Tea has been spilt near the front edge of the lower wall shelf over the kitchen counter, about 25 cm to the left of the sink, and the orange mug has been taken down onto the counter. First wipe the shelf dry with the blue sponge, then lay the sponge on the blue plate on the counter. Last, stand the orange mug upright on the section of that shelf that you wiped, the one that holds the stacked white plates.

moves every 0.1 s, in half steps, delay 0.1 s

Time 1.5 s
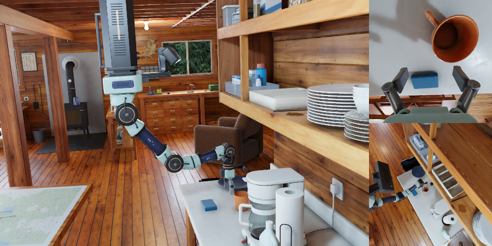C511 R553691721500600500514500401096e479639703

hold
R490498503
R476494507
R461494516500506498500
R453492524502512494500
R449492529501518490500
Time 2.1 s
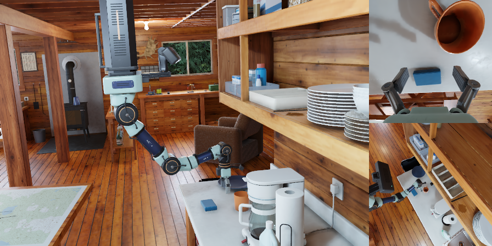C511 R547690723502600500511500401096e475643703

R457494530501524486500
R465498530499528484500
R473500529499528484500
R479502529499530484500
R481502527497530484500
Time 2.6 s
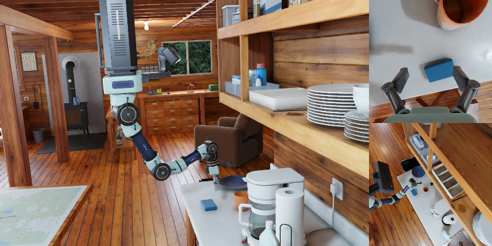C511 R537688731516599498487500401096e461650704

R485502525497530484500
R487502525495530482500
R487502525493530482500
R487502525493530482500
R489502521493530484500
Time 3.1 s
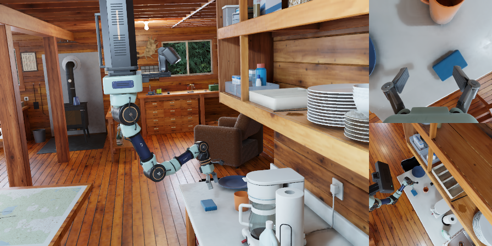C511 R533689738529595487459500409096e454653707

R489502521491530484500
R489502523491530484500
R489504521491528486500
R489504519489530487500
R489506519487530489500
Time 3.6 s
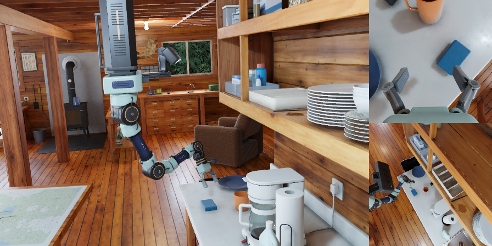C511 R530690744536588470435500424096e452652712

R489506515487530489500
R487502511487530489500
R478498507490530491500
R472494503490530493500
R474498495490526497500
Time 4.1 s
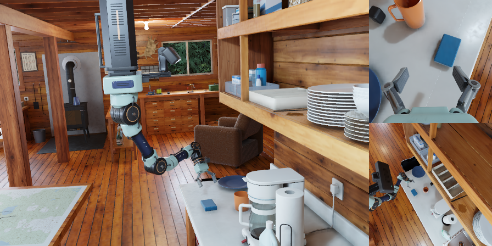C511 R526690747533580450416501446096e454648720

R477504487492522498500
R485514483496514498500
R493522480498508500500
R499518484500504500500
R500508492
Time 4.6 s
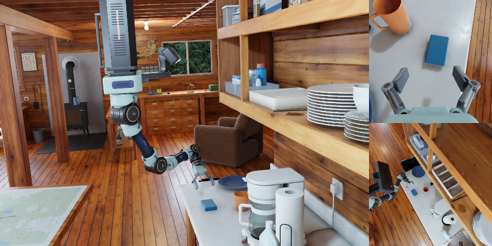C511 R522693743526577441409500459096e454648721

hold
hold
R502506492498504500500
R503510480494508498500
R502516466492514496500
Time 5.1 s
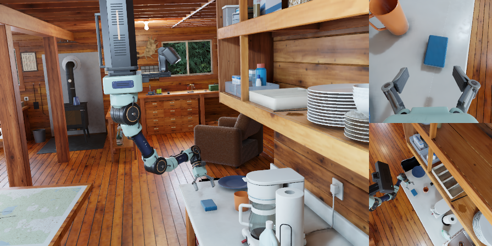C511 R522695741525576440408500461096e454648721

R502524456490520497500
R503530450488522497500
R505534450488520497500
R506538454492514496500
R506538464496506498500
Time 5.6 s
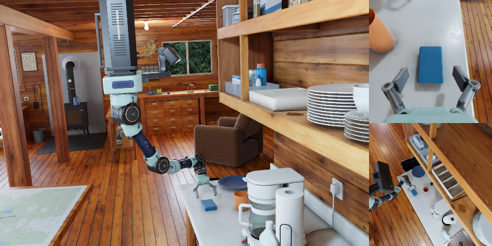C511 R523703729516568429403500478096e458647720

R505532474498502500500
R503524484
R502512492
R500504498
hold
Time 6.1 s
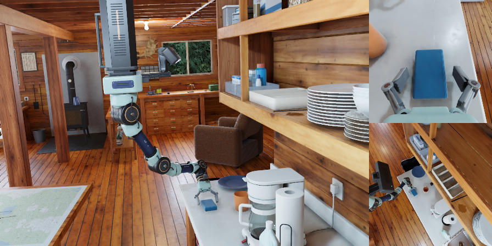C511 R524709723515567427402500480096e459647718

hold
R500500500500500500460
R500500500498500500460
R500500500500500500460
R500500502500500500465
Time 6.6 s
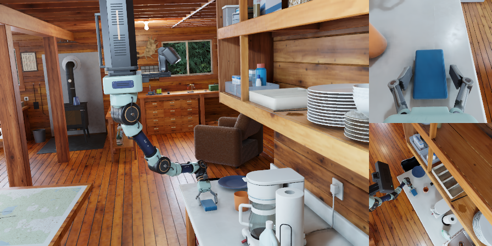C511 R524709723515567427402500480078e459647719

hold
R500500500
R498502498500500500497
hold
R500500498
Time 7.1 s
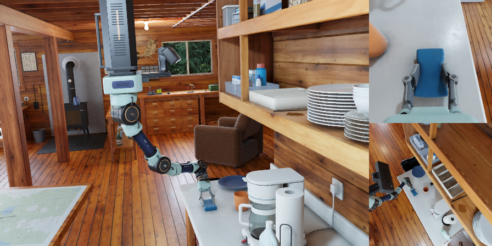C511 R524709724515567427402500480049e459647719

R500486498
R500470494500498500500
R503448486500496498500
R507430474498492498500
R510424453496486500500
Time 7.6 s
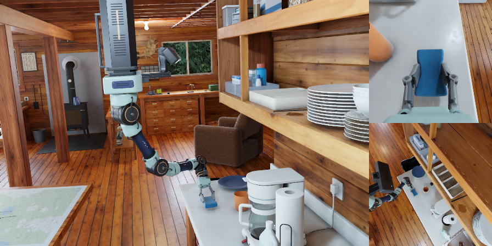C511 R524700722517567428403501477049e457649716

R511424437494480500500
R508424429494478498500
R509424431494480498500
R507428438494482498500
R507432444494484498500
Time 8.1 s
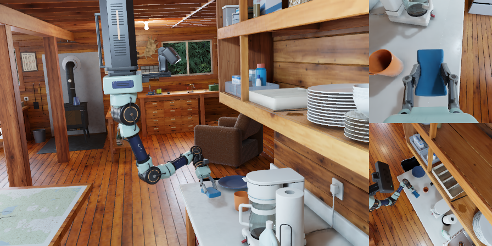C511 R527679705531565431408500460049e447655705

R506448456494488498500
R505466472496492498500
R501482486
hold
hold
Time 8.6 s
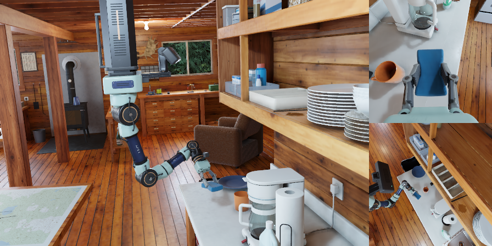C511 R527669697537564432412500452049e443657700

hold
R500500500498500500500 B504500500
B517500500
R502500500 B532501500
B542501500
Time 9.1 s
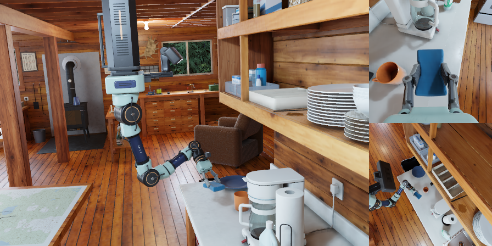C511 R532669697537563432412500452049e446657700

B540501500
B530501500
B514501500
hold
hold
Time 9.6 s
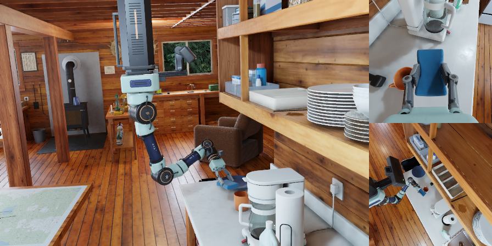C511 R548669700537563431412500452049e463657704

hold
hold
hold
R501488490500496498500
R505472476498494498500
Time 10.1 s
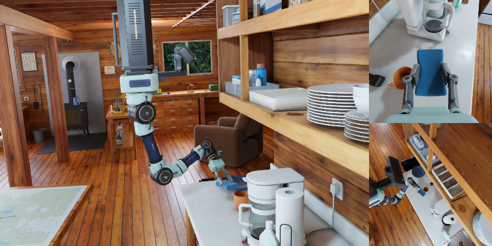C511 R547669700537563432412500452049e462657703

R508456460496490498500
R511442445494484496500
R513432435494482494500
R515422431494482494500
R515420431492480494500
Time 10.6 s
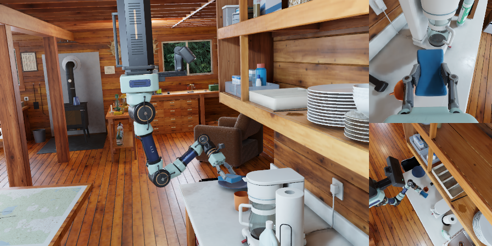C511 R550654686548559435419501441049e460657700

R514420429492480494500
R514422429492480494500
R514420429494482494500
R513420431494482494500
R513420431494482492500
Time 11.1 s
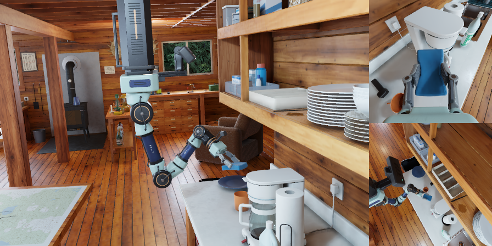C511 R553632667562553443432500427048e464657695

R511422431494482492500
R510420429496482494500
R509420433496482494500
R507418434496482492500
R505420434496484494500
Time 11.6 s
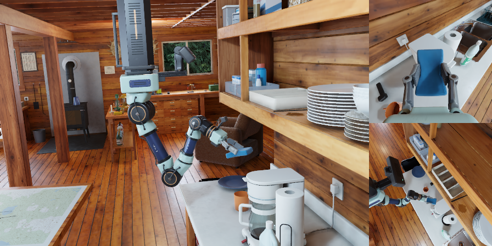C511 R556610648575547453447500415048e478652686

R503418432496484494500
R501420436498482494500
R499418434498482494500
R499416436498484494500
R501414434498484496500
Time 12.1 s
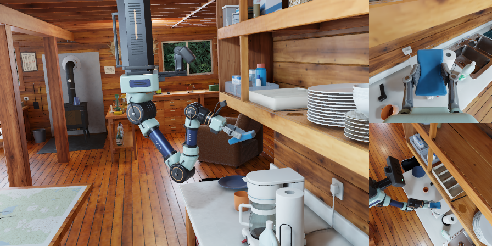C511 R556588630584542465461500408048e491640664

R503416436498482498500
R507418438500482498500
R515418437502484500500
R523420441502484504500
R537422440500484508500
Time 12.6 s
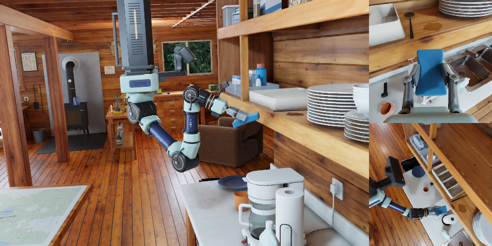C511 R559565613588542479477500403048e496619639

R551430441501486512500
R567442449503488516500
R578456456503490518500
R592470459501490518500
R596486467501492518500
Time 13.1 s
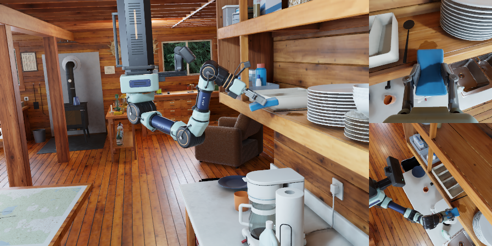C511 R576549598583555492490500400048e503589629

R597502475501494518500
R587516486499498514500
R570526494498500508500
R550532499498500504500
R530538500
